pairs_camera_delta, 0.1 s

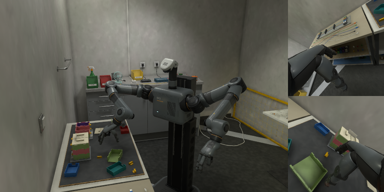R -240 311 1526, 1 95 30, -99 5 -13, 96, tips 17 -12 122, 29 104 124, 6 106 125, -13 40 67. L 329 368 1192, 1 96 29, 72 -21 67, 96, tips 17 13 122, 29 -106 123, 6 -107 125, -13 -40 67. Base. Camera 1681, -1 -96 -29

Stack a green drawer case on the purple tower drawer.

R: position x=+23 y=+23 z=-14 rotation rx=+0.1 ry=+8.1 rz=+2.5 grip=-1 thumb thumb_x=+0 thumb_y=+0 thumb_z=+0 index index_x=+0 index_y=+2 index_z=+0 middle middle_x=+0 middle_y=+0 middle_z=+0 ring ring_x=+0 ring_y=+0 ring_z=+0 | L: position x=+0 y=+0 z=+0 thumb thumb_x=+0 thumb_y=+0 thumb_z=+0 ring ring_x=+0 ring_y=+0 ring_z=+0
